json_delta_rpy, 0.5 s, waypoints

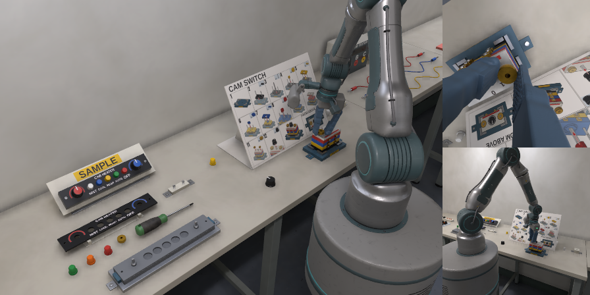R 441 -174 94, 5 8 -100, 57 81 9, 23. Base. Camera -475 775 956, 69 -42 -59, -52 -86 0

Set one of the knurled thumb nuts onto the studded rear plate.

{"arm": {"position": {"x": 4.1, "y": -4.8, "z": 0.0}, "rotation": {"roll": -0.2, "pitch": -0.4, "yaw": -27.5}, "grip": 0.19}, "base": {"forward": 0.0, "left": -0.4, "turn_left": 0.0}}
